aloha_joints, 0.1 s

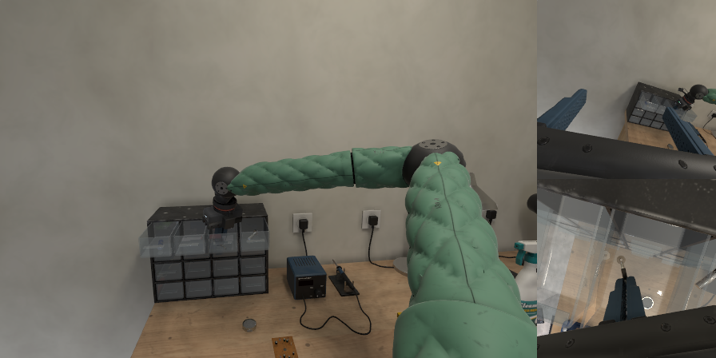R joints -19 112 17 106 -83 67 41, 713 -624 17, 30 -9 -95, -28 -96 0, 4. L joints 55 21 -20 128 -128 72 24, 696 20 262, 65 -76 -7, -75 -65 11, 110. Torso joints 626. Camera 109 -88 362, 60 -78 -18, -79 -61 0
[0.967, 0.361, -0.347, 2.233, -2.231, 1.250, 0.421, 1.00, -0.333, 1.960, 0.293, 1.846, -1.453, 1.167, 0.712, 0.03, 0.626]

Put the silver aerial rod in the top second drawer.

[0.964, 0.362, -0.346, 2.235, -2.232, 1.248, 0.420, 1.00, -0.307, 1.966, 0.306, 1.835, -1.439, 1.212, 0.741, 0.00, 0.628]
